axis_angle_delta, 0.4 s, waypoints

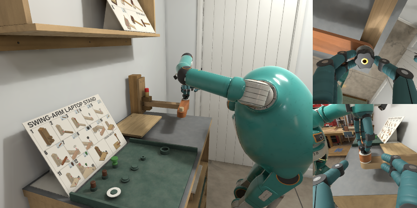R 489 -227 181, -12 98 -17, 99 12 0, 70, tips 0 -44 145, 12 42 147, -12 43 147. L 475 -114 177, 2 2 -100, 44 -90 -1, 34, tips 0 26 145, 12 -26 146, -12 -25 146. Base. Camera 39 1124 510, 45 -85 -29, -89 -46 -3

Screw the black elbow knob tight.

right position: 0.0 0.0 0.0; gripper: 7.0; thumb: 0.0 0.0 0.0; index: 0.0 0.0 0.0; middle: 0.0 0.0 0.0
left position: 0.0 0.0 0.0; rotation: -0.13 -0.03 0.99 3.7; gripper: 4.4; thumb: 0.0 0.5 0.0; index: 0.0 -0.6 0.0; middle: 0.0 -0.6 0.0
base: 0.0 0.0 0.0
